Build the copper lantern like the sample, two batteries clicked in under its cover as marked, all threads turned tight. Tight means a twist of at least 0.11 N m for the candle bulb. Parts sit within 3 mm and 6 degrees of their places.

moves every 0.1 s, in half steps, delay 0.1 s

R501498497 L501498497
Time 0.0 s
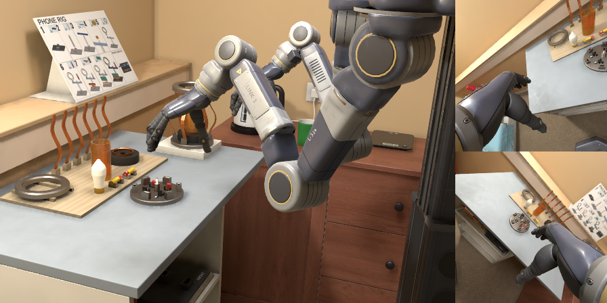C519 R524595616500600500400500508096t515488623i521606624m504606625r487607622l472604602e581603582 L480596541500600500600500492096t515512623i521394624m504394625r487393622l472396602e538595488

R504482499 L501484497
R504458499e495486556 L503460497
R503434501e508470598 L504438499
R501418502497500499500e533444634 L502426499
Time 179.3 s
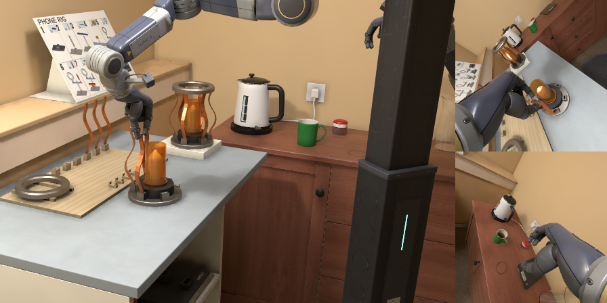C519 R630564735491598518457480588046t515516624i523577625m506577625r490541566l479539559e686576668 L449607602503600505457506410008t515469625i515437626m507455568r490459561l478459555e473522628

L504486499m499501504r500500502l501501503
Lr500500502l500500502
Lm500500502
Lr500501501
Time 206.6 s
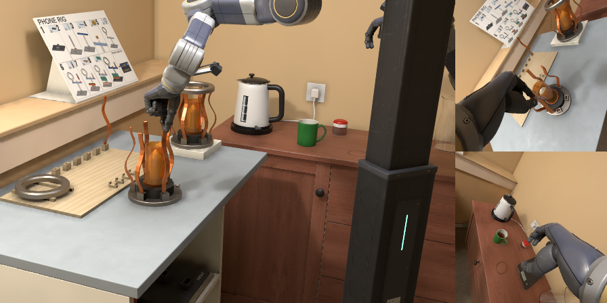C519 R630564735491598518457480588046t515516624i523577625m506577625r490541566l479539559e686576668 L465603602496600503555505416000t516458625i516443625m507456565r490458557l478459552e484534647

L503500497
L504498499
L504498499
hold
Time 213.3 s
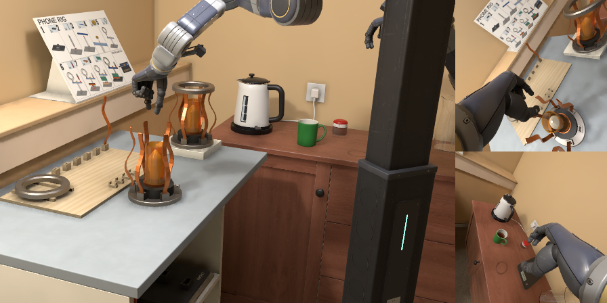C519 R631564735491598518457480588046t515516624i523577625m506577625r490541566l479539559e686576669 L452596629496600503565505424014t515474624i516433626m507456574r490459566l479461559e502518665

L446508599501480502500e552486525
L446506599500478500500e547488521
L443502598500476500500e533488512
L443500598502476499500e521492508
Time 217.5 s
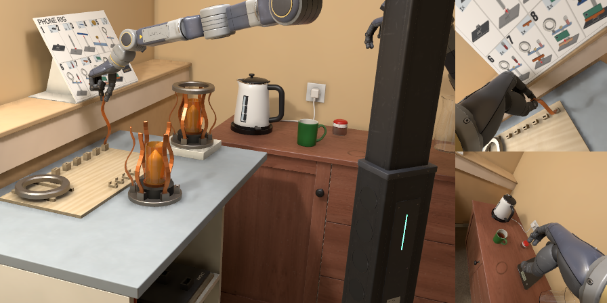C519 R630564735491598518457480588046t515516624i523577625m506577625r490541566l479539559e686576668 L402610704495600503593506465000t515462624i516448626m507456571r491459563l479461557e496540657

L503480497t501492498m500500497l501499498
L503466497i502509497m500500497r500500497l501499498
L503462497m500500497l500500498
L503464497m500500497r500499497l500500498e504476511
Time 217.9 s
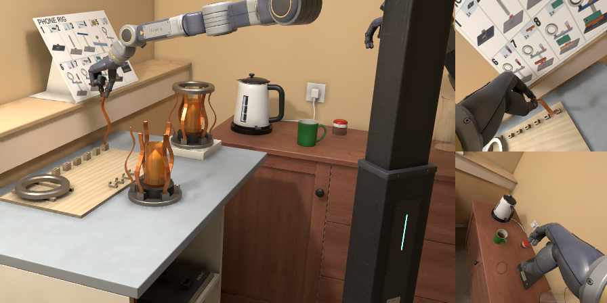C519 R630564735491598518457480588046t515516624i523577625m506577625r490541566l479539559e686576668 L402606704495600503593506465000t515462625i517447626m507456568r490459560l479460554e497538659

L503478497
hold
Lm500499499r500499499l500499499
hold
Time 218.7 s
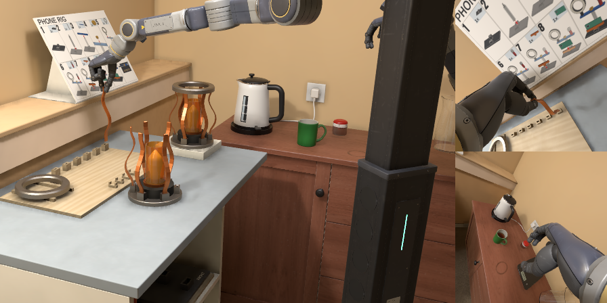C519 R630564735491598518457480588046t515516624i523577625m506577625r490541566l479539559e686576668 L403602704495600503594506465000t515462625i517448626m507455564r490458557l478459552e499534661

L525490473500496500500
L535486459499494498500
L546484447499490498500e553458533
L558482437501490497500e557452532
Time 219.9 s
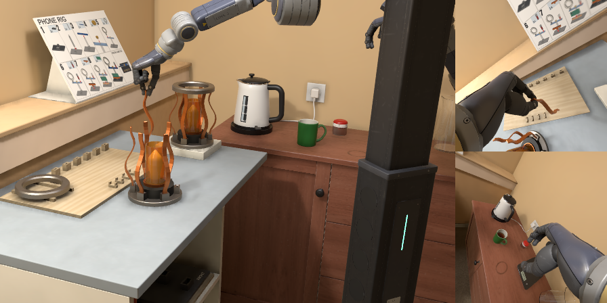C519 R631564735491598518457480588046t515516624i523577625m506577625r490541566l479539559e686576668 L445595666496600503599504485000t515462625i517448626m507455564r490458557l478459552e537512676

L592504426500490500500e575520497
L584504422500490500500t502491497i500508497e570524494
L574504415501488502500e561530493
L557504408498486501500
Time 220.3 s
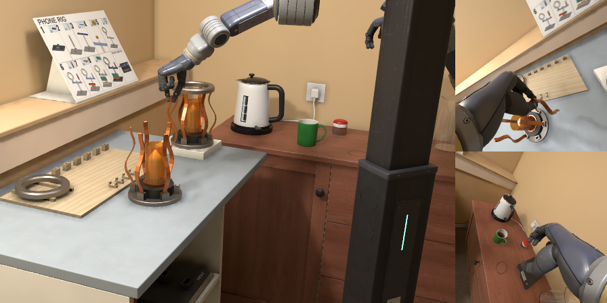C519 R631564735491598518457480588046t515516624i523577625m506577625r490541566l479539559e686576668 L465596650494600503600506492000t515462625i516448626m507455564r490458557l478459552e555516676

L540506403498484501500
L523508402498482501500
L510510406497482499500e463544503
L500514420497484499500
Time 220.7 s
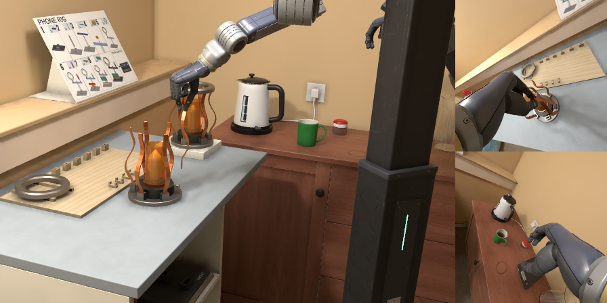C519 R631564735491598518457480588046t515516624i523577625m506577625r490541566l479539559e686576668 L473597629493600501600507505000t515462624i516447626m507455564r490458557l478459552e560527675

L494516435497486499500
L494516454497490499500
L495516472
L497512484500498500500
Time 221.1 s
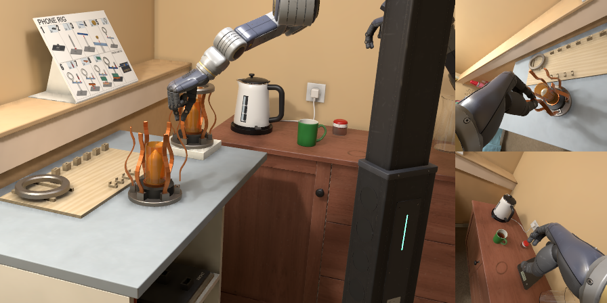C519 R630564735491598518457480588046t515516624i523577625m506577625r490541566l479539559e686576668 L473600617494600498599507514000t515462624i516447626m507455564r490458557l478459552e551536676

L500510494
hold
hold
hold
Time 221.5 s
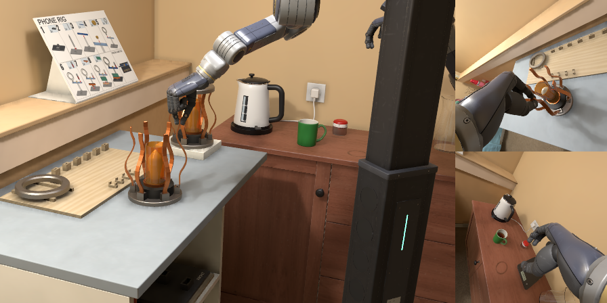C519 R631564735491598518457480588046t515516624i523577625m506577625r490541566l479539559e686576668 L473602616494600498599507514000t515462624i516447626m507455564r490458557l478459552e550539675

hold
hold
L497500497
hold
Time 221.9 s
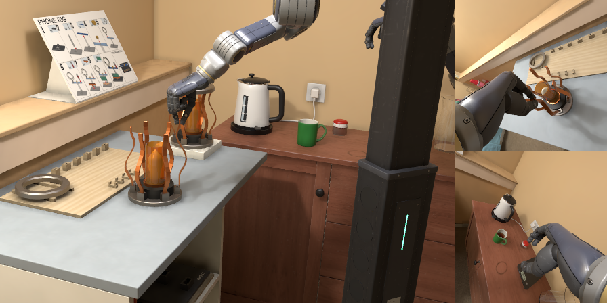C519 R631564735491598518457480588046t515516624i523577625m506577625r490541566l479539559e686576668 L473602616494600498599507514000t515462624i516447626m507455564r490458557l478459552e550539675

L497502499
hold
hold
hold
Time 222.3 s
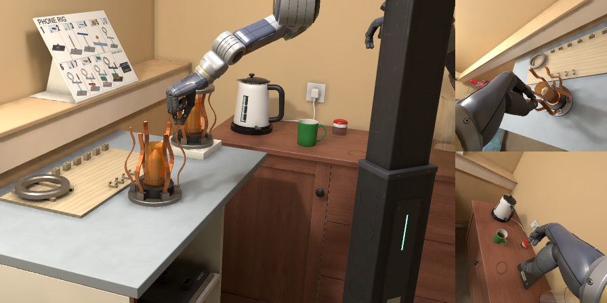C519 R631564735491598518457480588046t515516624i523577625m506577625r490541566l479539559e686576668 L472602616494600498599507514000t515462624i516447626m507455564r490458557l478459552e550539675

hold
hold
hold
hold
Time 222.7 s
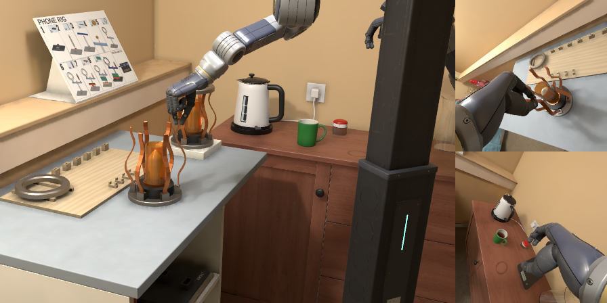C519 R631564735491598518457480588046t515516624i523577625m506577625r490541566l479539559e686576668 L472602616494600498599507514000t515462624i516447626m507455564r490458557l478459552e550539675

L497500497
L497502497
L497502499
L497502499
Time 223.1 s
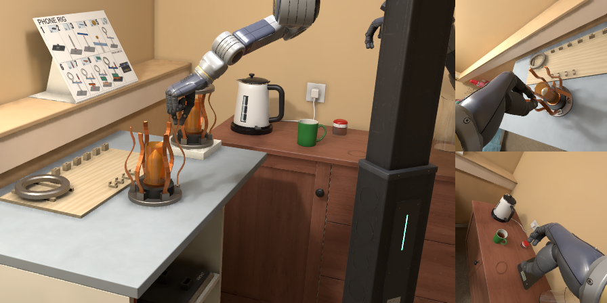C519 R631564735491598518457480588046t515516624i523577625m506577625r490541566l479539559e686576668 L472603616494600498599507514000t515462624i516447626m507455564r490458557l478459552e549539675

hold
hold
hold
hold
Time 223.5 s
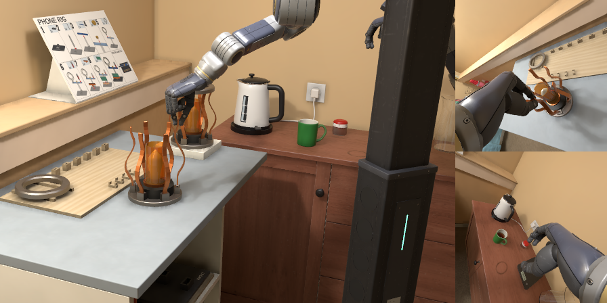C519 R631564735491598518457480588046t515516624i523577625m506577625r490541566l479539559e686576668 L472603617494600498599507514000t515462624i516447626m507455564r490458557l478459552e549539675

hold
hold
hold
hold
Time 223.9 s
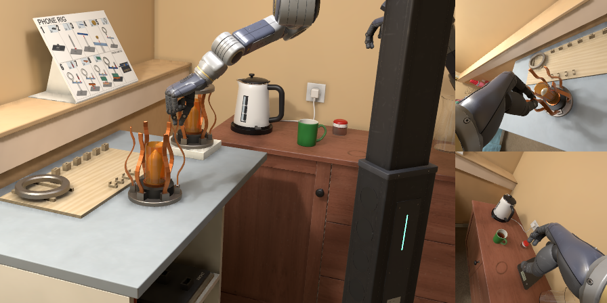C519 R631564735491598518457480588046t515516624i523577625m506577625r490541566l479539559e686576668 L472603616494600498599507514000t515462624i516447626m507455564r490458557l478459552e549539675

hold
L499502498
hold
L497504499
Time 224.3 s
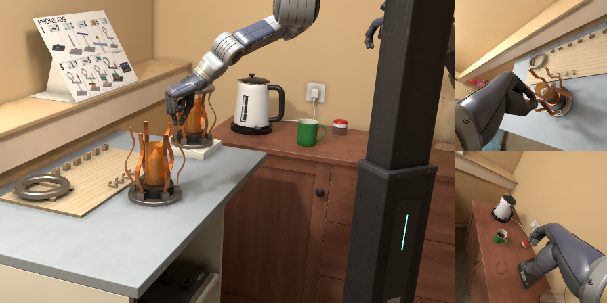C519 R631564735491598518457480588046t515516624i523577625m506577625r490541566l479539559e686576668 L472603617494600498599507514000t515462624i516447626m507455564r490458557l478459552e549539675

hold
L499504496
L499506496
L499508498
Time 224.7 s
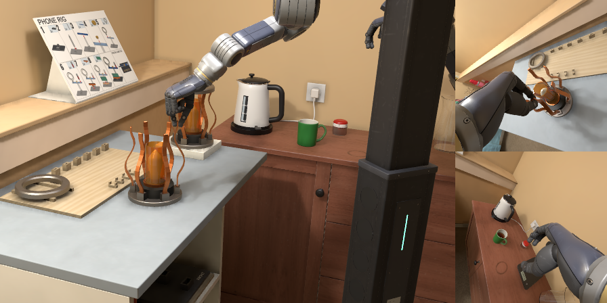C519 R631564735491598518457480588046t515516624i523577625m506577625r490541566l479539559e686576668 L471604617494600498599507514000t515462624i516447626m507455564r490458557l478459552e549540675

L501508497
L503512495
L503514495
L501516497
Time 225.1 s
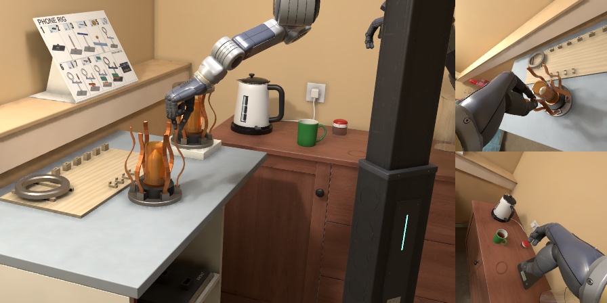C519 R631564735491598518457480588046t515516624i523577625m506577625r490541566l479539559e686576668 L472606616493600498599507514000t515462624i516447626m507455564r490458557l478459552e550542674

L499516498
L499512496
L501508496
hold
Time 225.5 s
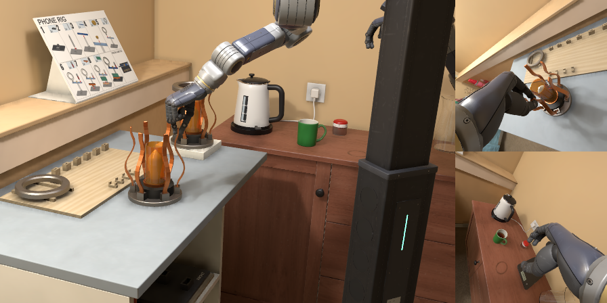C519 R631564735491598518457480588046t515516624i523577625m506577625r490541566l479539559e686576668 L472609616493600498599507514000t515461624i516447626m507455564r490458557l478459552e551544673

hold
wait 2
L497502499t501496499i501504499
Lt500501500i500501500
L499500496t500502500i500499500
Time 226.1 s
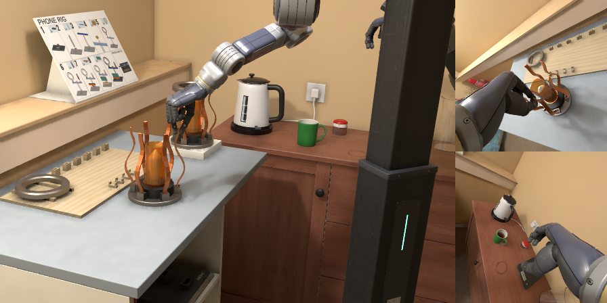C519 R631564735491598518457480588046t515516624i523577625m506577625r490541566l479539559e686576668 L472609616493600498599507514000t515461624i516447626m507455564r490458557l478459552e551544673

Lt500503500i500498500
L499498496t500503500i499496500
L499496498t500507500i498487500m500501502r500500502l500500502e495488504
L499490498t500508499i497482499m500501505
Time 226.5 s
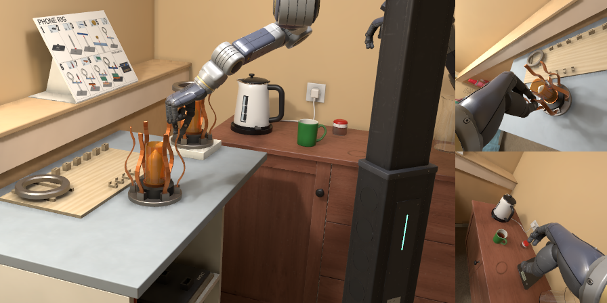C519 R631564735491598518457480588046t515516624i523577625m506577625r490541566l479539559e686576668 L472609616494600498599507514000t515465625i517448626m507455564r490458557l478459552e551544673

L501484496t500504500i499491499m500500506r500503504l501502505
L501478496t501500500i500498499r500503504
L499478498t500498500m500499503r500502504l500500503
L499488498l500500502
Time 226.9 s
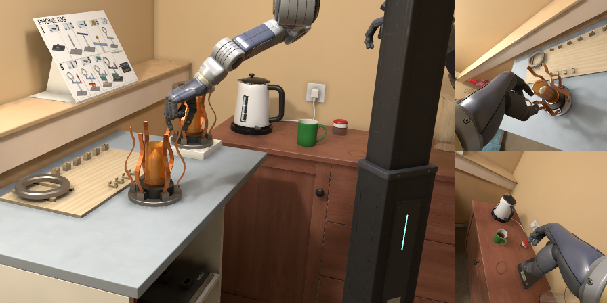C519 R631564735491598518457480588046t515516624i523577625m506577625r490541566l479539559e686576668 L472606616493600498599507514011t515471624i515434626m507456570r490460562l479461556e550541674

Lm499500502r500500502l500500502
Li500501500
Lm500500502r500499501
Lm500500501r500499501
Lt500505501i500494502m500500505
Lt500517503i501482503m499497522
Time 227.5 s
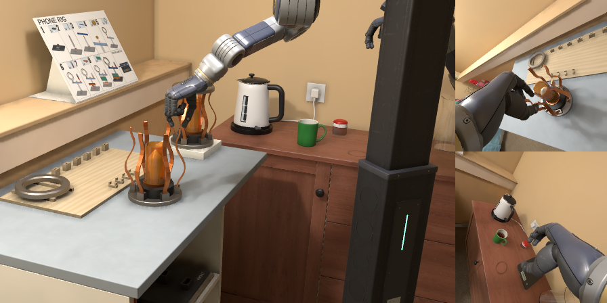C519 R631564735491598518457480588046t515516624i523577625m506577625r490541566l479539559e686576668 L472604616494600498599507514009t515470624i515436625m506456573r490460565l479461559e550540675

Lt500532501i503469501m498474543
Lt500535498i506467497m498449545
Lt500526496i506476496m501449528
Li505488497m502462508
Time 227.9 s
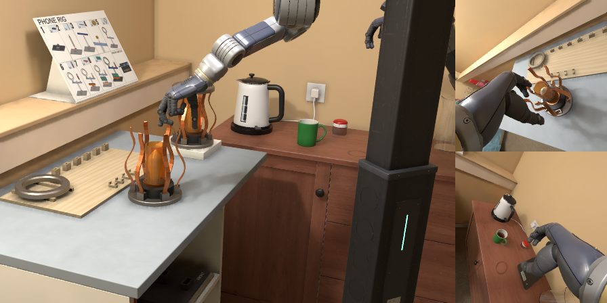C519 R631564735491598518457480588046t515516624i523577625m506577625r490541566l479539559e686576668 L472604616494600498599507514077t515504625i520401626m504421623r490460565l479461559e550540675

Li503496499m502482500
hold
hold
hold
L480480496500502500500t500491501i500504501m500504500
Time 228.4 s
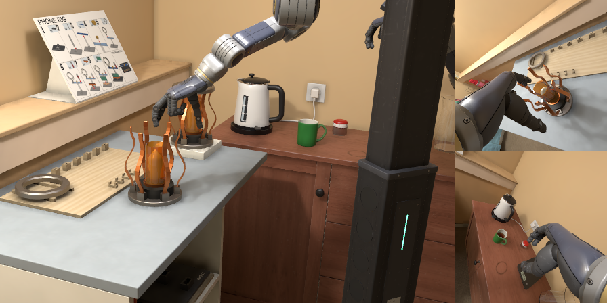C519 R631564735491598518457480588046t515516624i523577625m506577625r490541566l479539559e686576668 L472604616494600498599507514096t515512623i524394624m506394625r490460565l479461559e550540675

L456458495500504500500t500483501i500512501m500512500
L434444492500508500500t500484501i500513501m500512500e418470505
L417438489500510500500t500487500i500511500m500512500
L412454486500510500500t500486500i500511500m500512500
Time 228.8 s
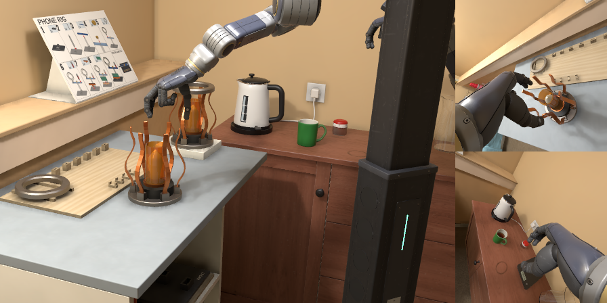C519 R631564735491598518457480588046t515516624i523577625m506577625r490541566l479539559e686576668 L463596616493600498599507511077t515497624i523405626m506404625r490460565l479461559e539536676

L413478486500510500500t500493500i500511500m500512500e412494482
L411508485500516500500t500493500i500511500m500512500e409512471
L408534481501524502500t500494500i500501500m500501500e407534459
L409556477501532504500t501480497i500505499m500506498r500500498l500500498e408554443
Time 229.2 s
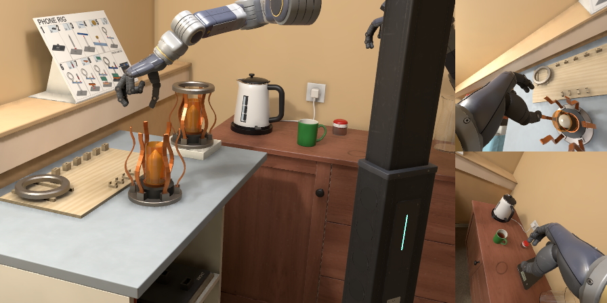C519 R631564735491598518457480588046t515516624i523577625m506577625r490541566l479539559e686576668 L443591613494600498600506501052t515486624i523419626m506419625r490460565l479461559e517535671

L410568476502536506500t500498500i500503500m500503500r500500501l500500501e416558435
L412572480502528506500t501489498i499511499m500511498r500500499l500500499e430552434
L413572486504518505500t500510501i500501500m500500501r500500501l500500501e444542436
L421578490504510505500t500508501e453538438
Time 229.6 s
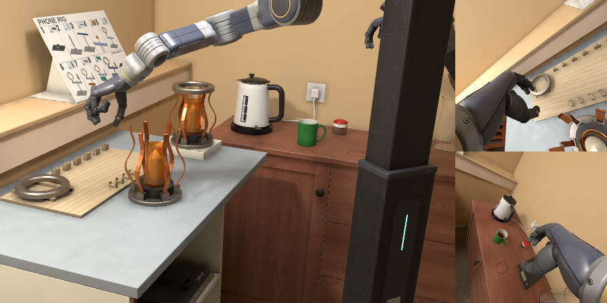C519 R630564735491598518457480588046t515516624i523577625m506577625r490541566l479539559e686576668 L423605608492600501597508478036t515476624i523424625m506425625r490460565l478461559e499546657

L428588492501506504500e461538439
L433594494501504504500e467538437
L439596494501504504500e469536430
L446592494501504504500e474534426
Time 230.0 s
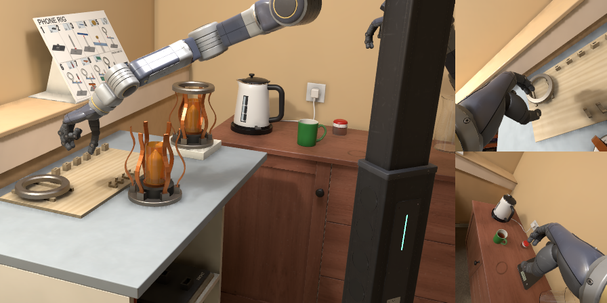C519 R630564735491598518457480588046t515516624i523577625m506577625r490541566l479539559e686576668 L406624606491600502595510471045t515483624i523423625m506423625r490460566l478461559e489554643

L455582496501502504500e479530427
L468560498501500504500e485522442
L481538500501500504500e491514459
L494518500e496508480
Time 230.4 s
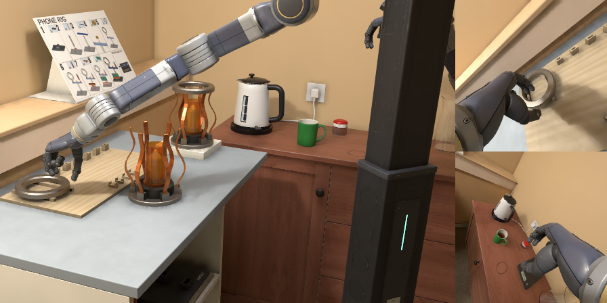C519 R630564735491598518457480588046t515516624i523577625m506577625r490541566l479539559e686576668 L395641605490599503594511469045t515483624i523423625m506423625r490460566l478461559e484559627

L500504500
hold
hold
hold
